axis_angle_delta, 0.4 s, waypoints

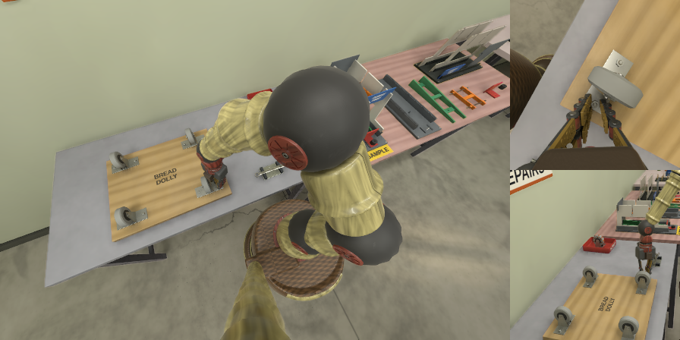R 354 254 50, 0 9 -100, 77 64 6, 20. Camera 33 177 796, 41 -13 -91, -29 -96 0

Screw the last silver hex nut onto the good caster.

position: 0.0 0.0 0.0; rotation: -0.36 0.93 -0.02 0.2; gripper: 0.0
